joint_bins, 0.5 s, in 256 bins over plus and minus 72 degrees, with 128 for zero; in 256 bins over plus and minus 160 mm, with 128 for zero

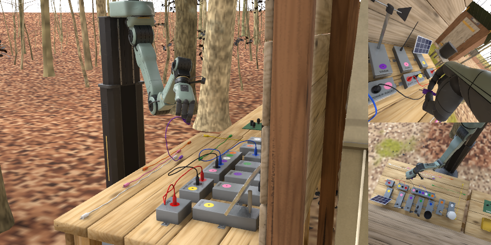R joints 18 28 108 -18 -99 9, 644 -236 252, -4 -12 -99, 79 -61 4, 1, tips 22 41 129, 26 67 131, 8 54 76, -13 52 68. Torso joints 688. Base. Camera 1784 -1373 625, -69 69 -23, 71 71 -2

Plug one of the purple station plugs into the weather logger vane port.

115 119 135 140 143 87 0 128 128 128 128 128 128 128 128 128 128 128 128 128 128 128 128
